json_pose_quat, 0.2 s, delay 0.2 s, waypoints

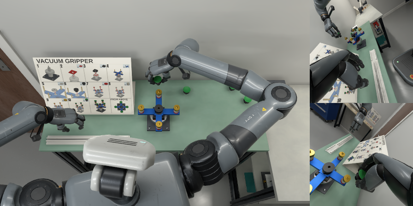R 515 -209 209, 2 0 -100, 26 96 0, 24, tips 16 27 123, 25 67 124, 6 68 124, -13 41 60. L 416 185 152, -1 0 -100, -9 100 0, 36, tips 17 -20 124, 26 -72 124, 6 -73 124, -13 -41 67. Camera -40 -46 1141, 43 -12 -89, -25 -97 0
{"right": {"position": [0.515, -0.209, 0.209], "rotation": [0.010, 0.133, 0.991, -0.001], "gripper": 0.024, "thumb": [0.016, 0.027, 0.123], "index": [0.025, 0.067, 0.124], "middle": [0.006, 0.068, 0.124], "ring": [-0.013, 0.041, 0.060]}, "left": {"position": [0.416, 0.185, 0.152], "rotation": [0.006, 0.047, -0.999, 0.000], "gripper": 0.036, "thumb": [0.017, -0.020, 0.124], "index": [0.026, -0.072, 0.124], "middle": [0.006, -0.073, 0.124], "ring": [-0.013, -0.041, 0.067]}}

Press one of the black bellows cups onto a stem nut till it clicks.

{"right": {"position": [0.491, -0.205, 0.198], "rotation": [0.005, 0.132, 0.991, 0.000], "gripper": 0.009, "thumb": [0.018, 0.030, 0.122], "index": [0.025, 0.065, 0.124], "middle": [0.006, 0.067, 0.124]}, "left": {"position": [0.415, 0.184, 0.153], "rotation": [0.005, 0.047, -0.999, 0.000], "gripper": 0.035, "index": [0.026, -0.073, 0.124], "middle": [0.006, -0.073, 0.125], "ring": [-0.013, -0.041, 0.066]}}
